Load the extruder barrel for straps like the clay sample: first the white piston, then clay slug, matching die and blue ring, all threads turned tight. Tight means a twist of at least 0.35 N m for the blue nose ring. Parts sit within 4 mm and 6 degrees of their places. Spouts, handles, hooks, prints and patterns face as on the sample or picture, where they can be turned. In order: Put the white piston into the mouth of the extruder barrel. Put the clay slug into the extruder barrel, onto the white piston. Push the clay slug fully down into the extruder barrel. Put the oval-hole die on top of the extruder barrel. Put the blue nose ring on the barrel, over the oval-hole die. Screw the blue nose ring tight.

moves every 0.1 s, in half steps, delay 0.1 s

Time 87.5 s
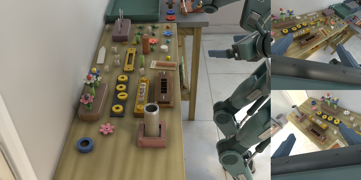C539 R541634554442545432426506567110e590669633 L562627459443541572578498563110e625672408

hold
B500501500
B500503500
B501506500
B501510500
B501513500
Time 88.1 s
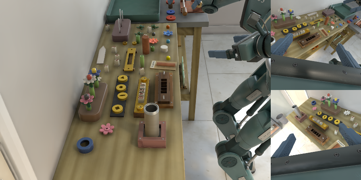C539 R541634553442545432426506567110e589669632 L562627458443541572578498563110e625672407

B502516500
B502518501
B502521501
B502524500
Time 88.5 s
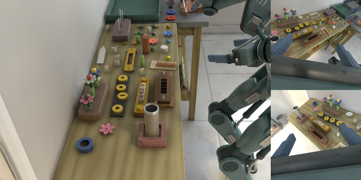C539 R540634546442545432426506567110e588669625 L561627452443541571578498563110e623672401

B503527500
B503529500
B504530501
B504532501
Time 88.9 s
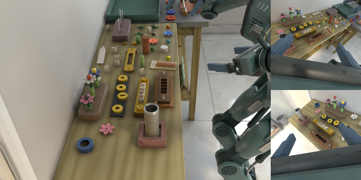C539 R537634535442545432426506567110e585669614 L558628440443541571578498563110e621672389

B504534501
B503536500
B504537500
B504538500
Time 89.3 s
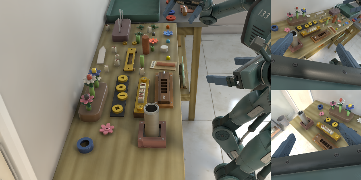C539 R534634520442545432426506567110e582669600 L555627426443541571578498563110e618672375

B504538501
B504539501
B504539501
B504539500
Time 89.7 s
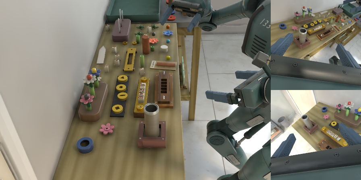C539 R530634504442545432426506567110e578669583 L552627409443541571577498563110e615672358

B504539500
B504539501
B504538501
B504536501
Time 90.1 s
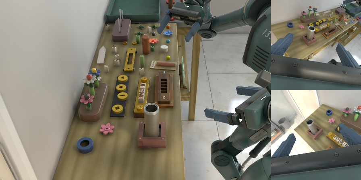C539 R526634487443545432426506567110e574669566 L548627392443541571577498563110e611672342

B504535500
B504534500
B503532500
B503530501
